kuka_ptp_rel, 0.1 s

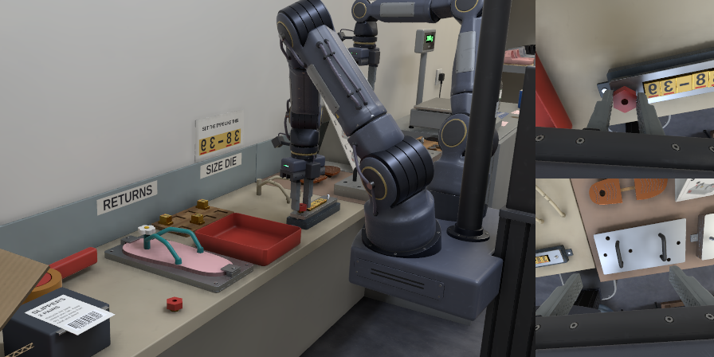R joints 18 13 13 79 -23 87 -5, 443 -365 1101, 0 0 -100, 0 -100 0, 110. L joints -20 43 13 110 -38 45 48, 386 20 857, 0 0 -100, -22 -98 0, 29. Torso joints 490. Camera -426 1311 1351, 56 -78 -27, -81 -59 4

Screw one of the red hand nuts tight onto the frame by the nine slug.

L: PTP_REL {A1 1.85, A2 0.39, A3 2.39, A4 0.04, A5 -1.93, A6 0.91, A7 -10.15}
L: GRIP(0.0)
